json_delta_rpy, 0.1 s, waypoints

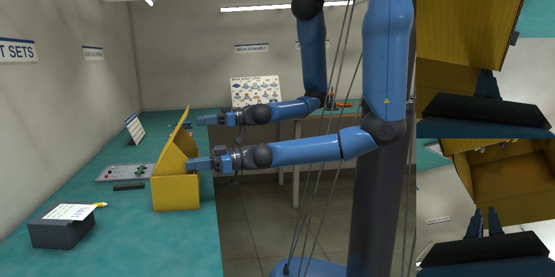R 500 -88 230, 100 0 -5, 0 100 1, 16. L 538 116 142, 100 3 -4, -3 100 -3, 2. Base. Camera 489 912 449, -1 -96 -28, -100 3 -6

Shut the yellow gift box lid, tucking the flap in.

{"right": {"position": {"x": -3.0, "y": 36.9, "z": 62.7}, "rotation": {"roll": 0.8, "pitch": 0.7, "yaw": -1.2}}, "left": {"position": {"x": 0.6, "y": 1.8, "z": -3.0}, "rotation": {"roll": 0.4, "pitch": 0.8, "yaw": 0.0}, "grip": 0.00}, "base": {"forward": -0.2, "left": -0.1, "turn_left": 0.0}}
